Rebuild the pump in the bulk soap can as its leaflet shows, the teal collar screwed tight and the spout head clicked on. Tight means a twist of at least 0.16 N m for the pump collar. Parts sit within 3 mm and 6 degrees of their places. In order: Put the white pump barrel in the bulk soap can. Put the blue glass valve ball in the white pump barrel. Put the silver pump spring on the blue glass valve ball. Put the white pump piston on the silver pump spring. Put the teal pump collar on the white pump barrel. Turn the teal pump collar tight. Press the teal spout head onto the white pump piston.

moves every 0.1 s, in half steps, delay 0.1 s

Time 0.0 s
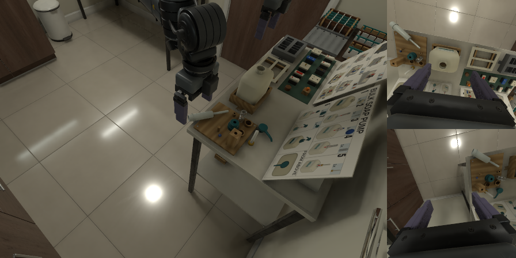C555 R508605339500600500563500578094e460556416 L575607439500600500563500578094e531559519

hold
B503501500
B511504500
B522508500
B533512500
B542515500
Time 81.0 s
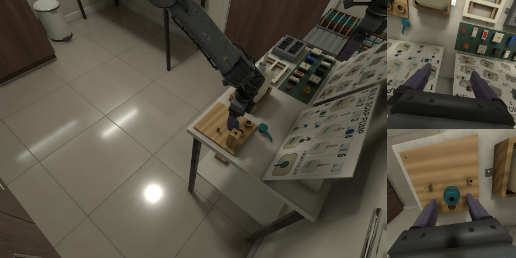C555 R553666378500600500563500578069e487554393 L645607415500600500562500578094e601559494

hold
hold
R500510500
R501520498
R503530500
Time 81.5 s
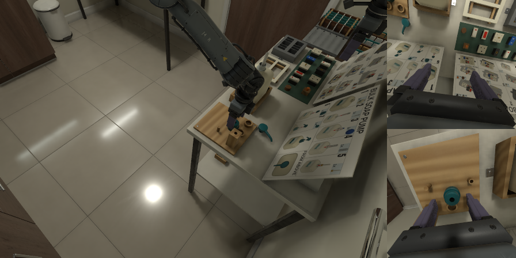C555 R553668378500600500563500578069e488554393 L645607415500600500562500578094e601559494

R504538501
R503536500
R500528500
R500518500
R500510500
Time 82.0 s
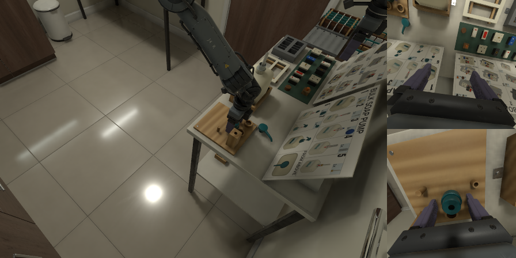C555 R553676378500600500563500578069e494556393 L645607415500600500562500578094e601559494

R500504500
hold
hold
R500500500500500500474
hold
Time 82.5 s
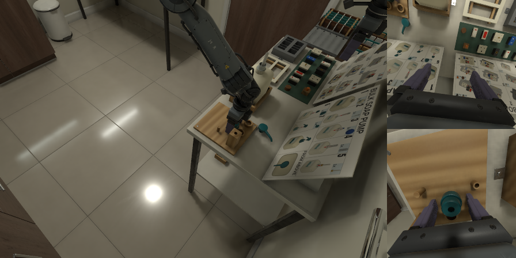C555 R553677378500600500563500578069e495556393 L645607415500600500562500578094e601559494

hold
hold
hold
hold
hold
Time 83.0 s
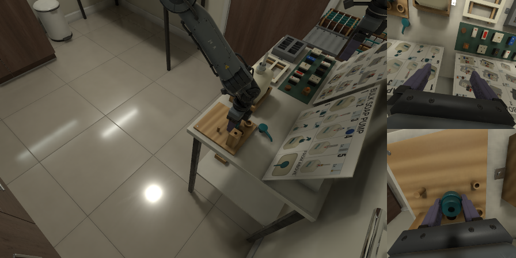C555 R553677378500600500563500578046e495556393 L645607415500600500562500578094e601559494

hold
R500500500500500500496
hold
hold
R500490500
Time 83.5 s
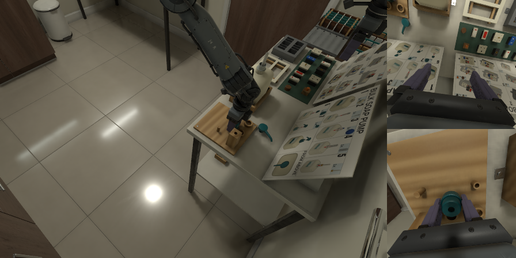C555 R553677378500600500563500578046e495556393 L645607415500600500562500578094e601559494

R500478500
R498460499e472490490
R500442503
R503424505
R506414515
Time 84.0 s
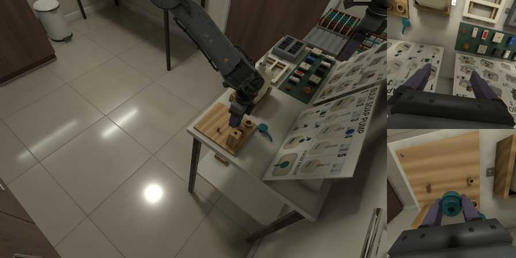C555 R553666379500600500563500578046e489554392 L645607415500600500562500578094e601559494

R513410526
R518408535
R525412545502500501500
R530416552e509516553
R533422559
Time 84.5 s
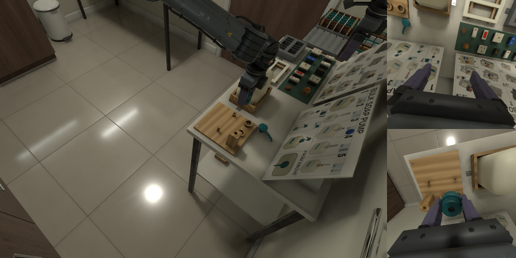C555 R558641388500600500563500578046e481553399 L645607415500600500562500578094e601559494

R534426563
R539432569
R541436573e552514631
R542442576e542502608
R542450579e534498570
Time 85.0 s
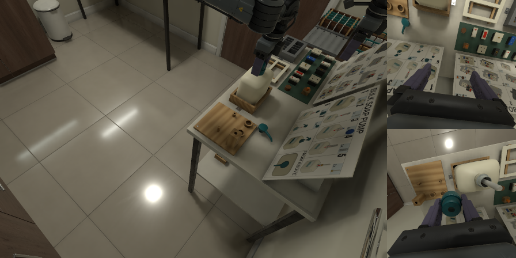C555 R568622406500600500563500578046e490558427 L645607415500600500562500578094e601559494

R544464576e526502531
R541480573e523504506
R531494558e517506491
R520504536501492498500e513506487
R508506516501460498500e511504499
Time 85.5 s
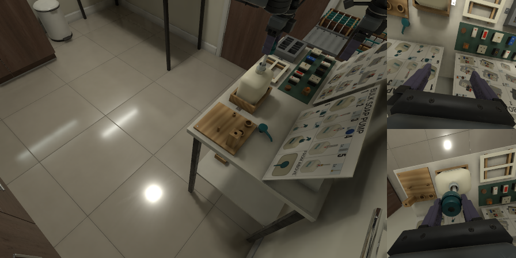C555 R578615425500600500562500578046e497559434 L645607415500600500562500578094e601559494

R502502504500426500500e506500502
R502500501500410500500e502500501
R500500500500408500500e498500499
R498500499500408500500e500500500
R500500500500408500500e502500501
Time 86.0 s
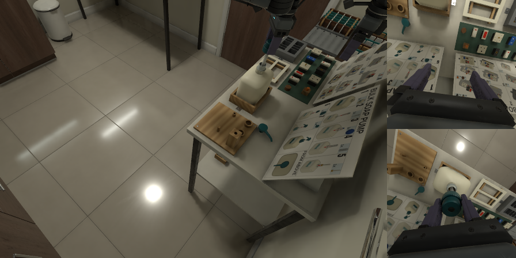C555 R579616426500600500493500600046e499559434 L645607415500600500562500578094e601559494

R500500500500408500500e498500499
R500500500499408502500e498500499
R500500500500408500500e500500497
R500500500500408500500e500500497
R500500500500408500500e500500500
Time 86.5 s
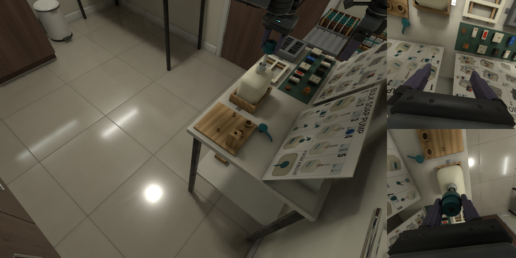C555 R579616426500600500418500557046e499559434 L645607415500600500562500578094e601559494

R500500500500408500500e498502499
R500498500500408500500e498500499
R500498500498414499500e498500496
R500500500500448500500e497500495
R501500498500482500500
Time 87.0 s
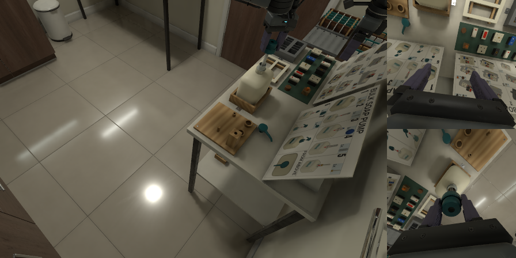C555 R579616426500600499402500478046e499559433 L645607415500600500562500578094e601559494

R500500500
hold
hold
hold
hold
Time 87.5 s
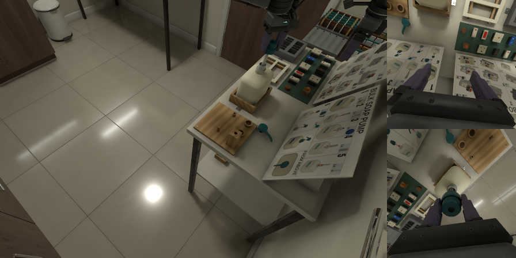C555 R579616426500600500403500475046e498559433 L645607415500600500562500578094e601559494

R499506502
R500516503
R502530501
R502540501
R500540500
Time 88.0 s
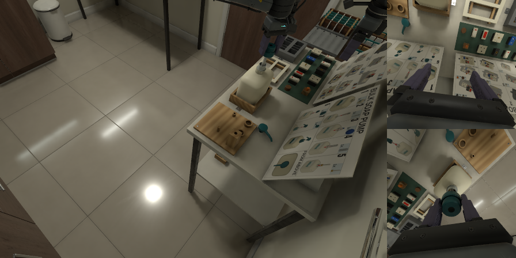C555 R579621426500600499403500475046e498560426 L645607415500600500562500578094e601559494

R498536499
R500530500
R500528500
R499534502
R497538500
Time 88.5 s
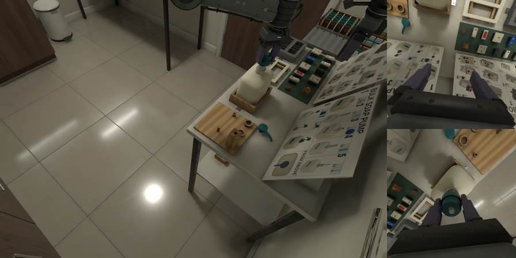C555 R579630426500600499403500475046e500560409 L645607415500600500562500578094e601559494

R500534500
R500526500
R500518500
R500510497
R501506498
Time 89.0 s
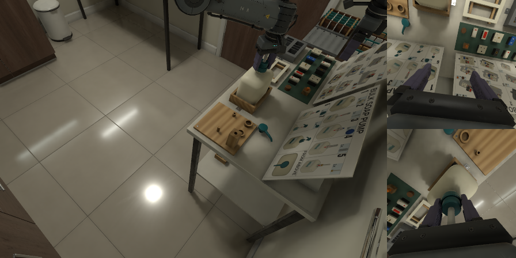C555 R579638426500600500403500475046e502559399 L645607415500600500562500578094e601559494

hold
hold
R501502498501542498500
R501502498500586500500
R501502498500602500500
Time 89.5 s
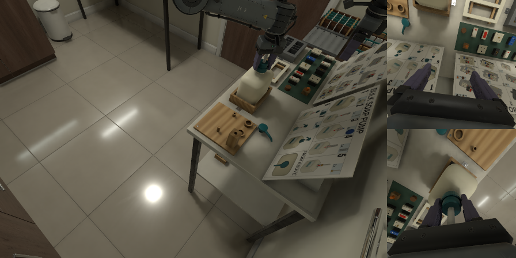C555 R579638426500600500400500497046e501559400 L645607415500600500562500578094e601559494

R501502498500602500500
R501502498500602500500
R500502497500602500500
R500502497500604500500
R500502497500604500500
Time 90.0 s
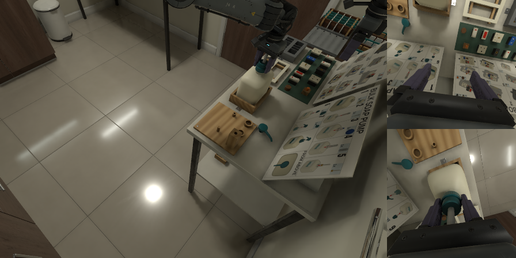C555 R579638426500600500442500581046e495559409 L645607415500600500562500578094e601559494

R498502499500602500500
R498502499500602500500
R498504499502602501500
R500504500500602500500
R500504500500602500500
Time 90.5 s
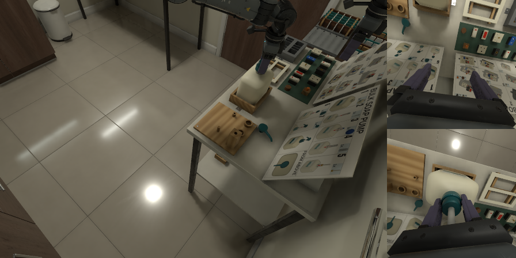C555 R579638426500600500535500594046e492559416 L645607415500600500562500578094e601559494

R500504500501604498500
R500504500501602498500
R502504501503602500500
R502504501503604500500
R502504501501602498500
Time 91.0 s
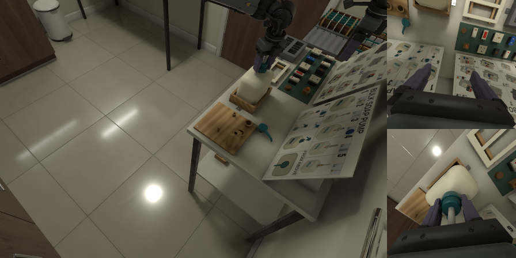C555 R579638426500600500597500523046e494559425 L645607415500600500562500578094e601559494

R502504501500602500500
R503504502501602498500
R503504502501602498500e528490571
R504504501500602500500
R504504501500602500500e527486557
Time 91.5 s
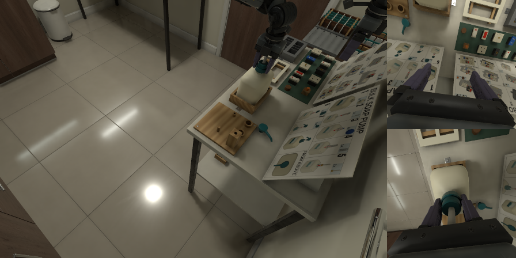C555 R579638426500600500574500433046e500558440 L645607415500600500562500578094e601559494

R504504501501602498500e509490527
R503504500501604498500e499496507
R503504500500602500500e499500502
R503504500500602500500e503498505
R504504498500602500500e504498511
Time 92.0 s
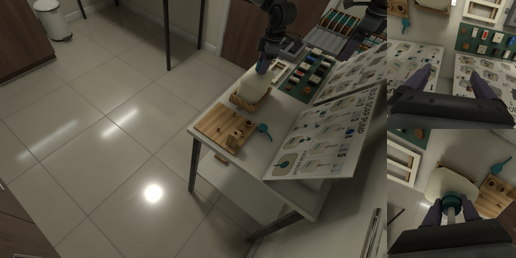C555 R579639426500600500485500401046e503556446 L645607415500600500562500578094e601559494

R504504498500602500500e502498507
R502504497500596500500e502500501
R502504497500560500500e499500502
hold
hold
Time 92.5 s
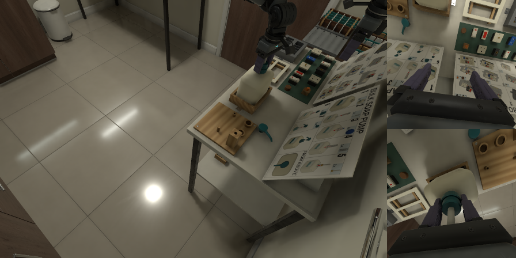C555 R579639426500600500422500438046e504556447 L645607415500600500562500578094e601559494

hold
R502504497500500500514
hold
hold
hold
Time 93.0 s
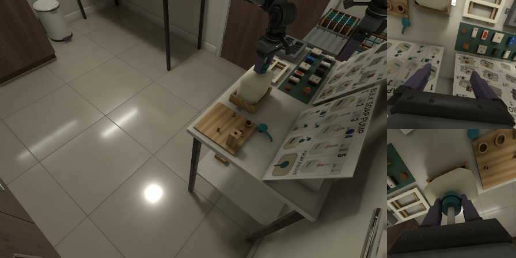C555 R579639426500600500422500438046e504556447 L645607415500600500562500578094e601559494

hold
hold
R500500500500476500500e497500500
R500498500500434500500
R500498500500404500500
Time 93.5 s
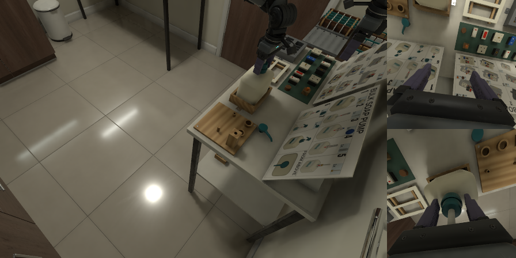C555 R579639426500600500432500427060e504556447 L645607415500600500562500578094e601559494

R500500497501396498500
R500500500501396498500e467508441
R500500503500396500500
R500500500500396500500
R502500501501396498500
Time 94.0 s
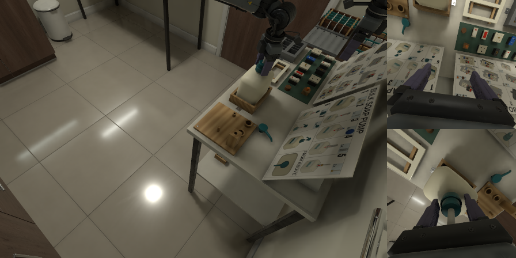C555 R579639426500600500525500403060e496559430 L645607415500600500562500578094e601559494

R499500502501396498500
R500500500501398498500
R500500500500398500500
R500500500500396500500
R500500500502396501500
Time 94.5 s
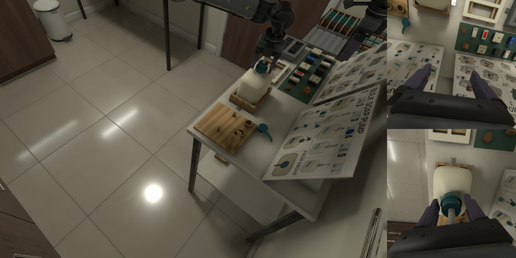C555 R579639426500600500595500470060e493559420 L645607415500600500562500578094e601559494

R500500500502398501500e501500470
R500500500501398498500
R498500499501396498500
R500500500500396500500
R502500501500396500500
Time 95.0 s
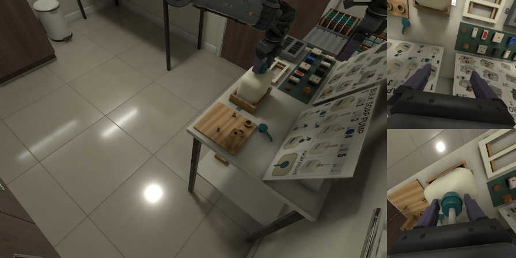C555 R579639426500600500576500565060e493559411 L645607415500600500562500578094e601559494

R503500500500398500500
R500502500502398501500
R499500502502396501500
R500500500500396500500e536496454
R500500500500396500500
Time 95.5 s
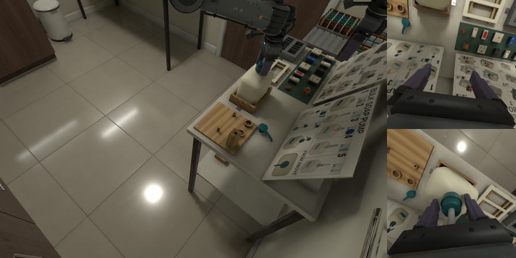C555 R579639426500600500485500599060e499559403 L645607415500600500562500578094e601559494

R500500497500396500500
R500500503500398500500
R500502500499398502500
R500502500500396500500
R500500500500396500500
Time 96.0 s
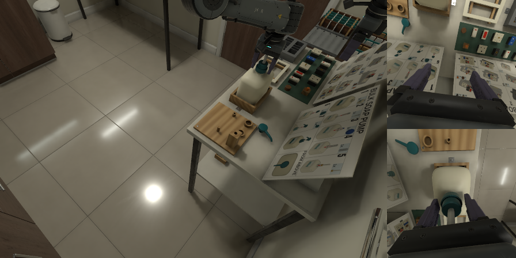C555 R579639426500600500408501540060e511556388 L645607415500600500562500578094e601559494

R498500499500398500500
R502500501502398501500
R500500500500396500500
R500500500500396500500
R500500500499396502500
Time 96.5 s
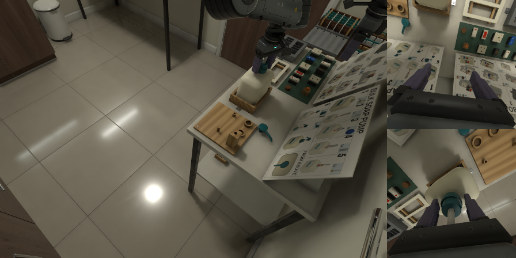C555 R579639426501600500417501444060e524550375 L645607415500600500562500578094e601559494

R503498500500396500500
R500498500500396500500
R498500499500396500500
R500500500502422501500
R500500500502464501500
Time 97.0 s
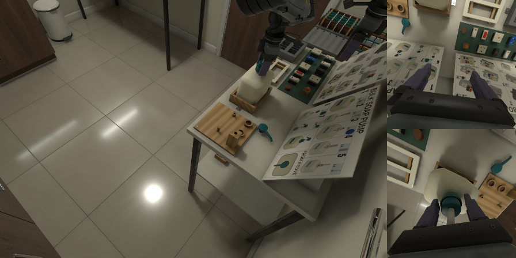C555 R579639426501600500501500400060e537542368 L645607415500600500562500578094e601559494

R499500502500492500500
hold
R502500501500500500483
hold
hold
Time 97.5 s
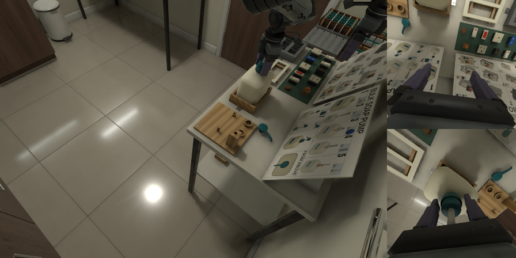C555 R579639426500600500510500401060e540540367 L645607415500600500562500578094e601559494

hold
hold
hold
hold
R498500499500500500497
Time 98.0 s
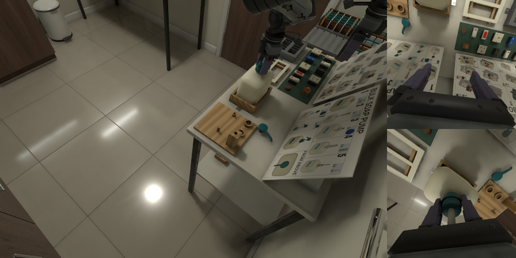C555 R579639426500600500510500401046e540540367 L645607415500600500562500578094e601559494

hold
hold
R500500500500544500500
R500500500500588500500
R500500500500602500500
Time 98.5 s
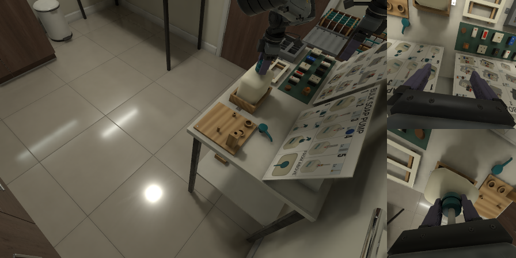C555 R579639426500600500486500401046e538542368 L645607415500600500562500578094e601559494

R500500500500602500500
R500500500500602500500
R500500500500602500500
R500500500500602500500
R500500500500602500500
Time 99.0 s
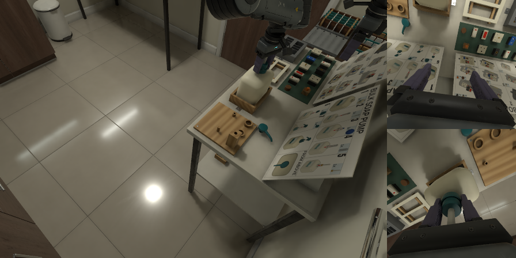C555 R579639426500600500410500457046e525549375 L645607415500600500562500578094e601559494

R500500500500602500500
R500500500500602500500
R500500500500602500500
R500500500500600500500
R500498500501600498500
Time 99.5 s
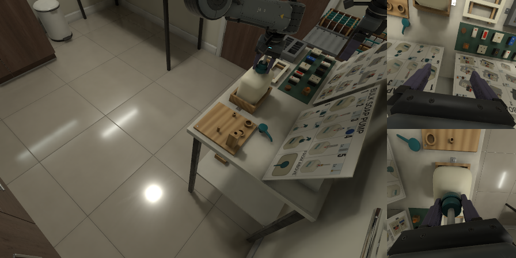C555 R579640426500600500414500552046e513556386 L645607415500600500562500578094e601559494

R500498500501602498500
R500498500502602501500
R502498501500602500500
R502498501500600500500
R502498501500600500500
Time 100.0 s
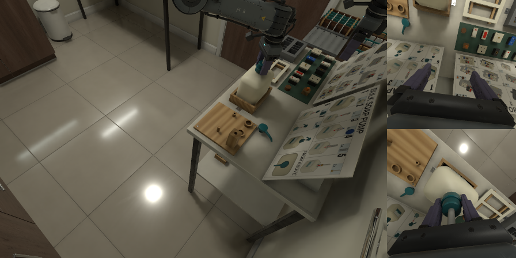C555 R579640426500600500496500600046e501559400 L645607415500600500562500578094e601559494

R502498501500602500500
R502498501500602500500
R502498501500600500500
R502498501501600498500
R502498501500602500500
